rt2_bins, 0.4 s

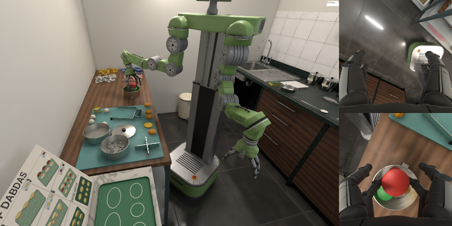R 174 -597 116, 4 36 -93, 99 -11 0, 102, tips 18 -59 147, 18 59 147, -18 30 147, -18 -30 147. L 343 453 84, 0 0 -100, 0 -100 0, 126, tips 18 74 147, 18 -74 147, -18 -74 147, -18 74 147. Base. Camera 975 544 708, -63 -56 -54, -68 74 3

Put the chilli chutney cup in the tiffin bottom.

0 127 128 127 128 129 126 49 128 128 128 128 128 128 128 128 128 128 128 128 128 128 128 128 128 128 0 128 128 128 128 128 128 128 128 128 128 128 128 128 128 128
